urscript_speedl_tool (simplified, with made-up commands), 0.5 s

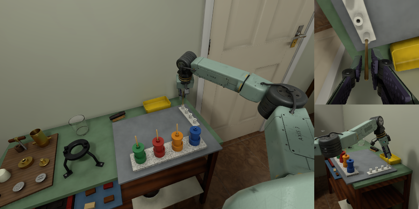R 109 480 717, 0 94 34, -100 0 1, 16. Base. Camera 596, -5 60 80, 100 8 0

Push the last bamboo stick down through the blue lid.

speedl(in_tool([0.000, 0.000, 0.002, 0.00, 0.00, 0.00]), a=5)
rq_move(255)
set_base([0.000, 0.000, 0.000])
